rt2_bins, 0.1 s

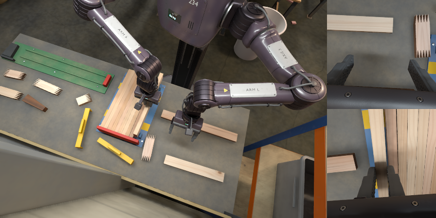R 416 36 122, 0 0 -100, 27 -96 0, 18. L 465 255 168, 33 9 -94, 27 -96 0, 92. Base. Camera 699 261 933, -35 -17 -92, -57 82 6

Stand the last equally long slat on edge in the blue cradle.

0 128 128 125 128 128 128 254 128 128 128 128 128 128 42 128 128 128
